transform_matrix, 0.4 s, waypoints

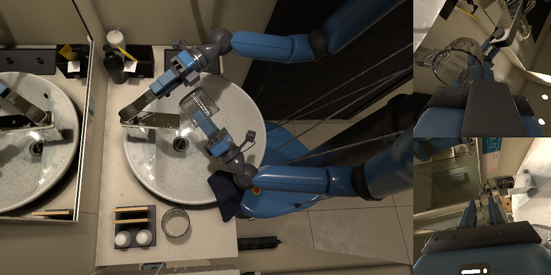R 579 119 246, 56 81 -18, -10 -14 -98, 28. L 453 134 201, 81 -53 26, 14 60 79, 7. Camera 402 435 909, 2 -32 -95, -96 -28 8
right matrix: 0.823 -0.103 0.559 0.579 -0.568 -0.142 0.811 0.119 -0.004 -0.984 -0.175 0.246; gripper: 0.028
left matrix: 0.570 0.142 0.809 0.453 0.600 0.601 -0.528 0.134 -0.561 0.787 0.258 0.201; gripper: 0.007

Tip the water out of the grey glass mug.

right matrix: 0.823 -0.102 0.559 0.579 -0.568 -0.142 0.811 0.119 -0.003 -0.985 -0.175 0.246
left matrix: 0.572 0.140 0.808 0.453 0.597 0.605 -0.527 0.134 -0.562 0.784 0.262 0.202; gripper: 0.000
